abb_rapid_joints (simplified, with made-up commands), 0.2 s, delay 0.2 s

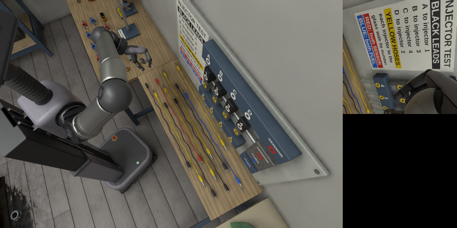R joints 147 32 60 120 92 103 -101, 415 -142 1146, -14 -51 -85, 94 -35 6, 9, tips 12 24 104, 13 54 105, 5 37 63, -8 34 55. Torso joints 777. Base. Camera 169 -603 1819, 22 32 -92, 69 -72 -8
MoveAbsJ [147.0,32.3,59.7,119.7,91.9,103.3,-100.9], v10, fine, tool0;
g_MoveTo 8.8;
Set_thumb [12.4,23.9,104.4];
Set_index [12.8,54.1,105.1];
Set_middle [5.4,36.6,62.5];
Set_ring [-8.4,33.8,55.2];
Set_torso [776.9];
Set_base [0.0,0.0,0.0];

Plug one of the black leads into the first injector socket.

MoveAbsJ [147.1,32.7,59.6,120.0,91.8,103.3,-101.0], v300, fine, tool0;
g_MoveTo 8.6;
Set_index [12.6,54.5,105.1];
Set_middle [5.4,36.5,62.9];
Set_ring [-8.4,33.8,55.1];
Set_base [-9.4,-22.2,-5.3];
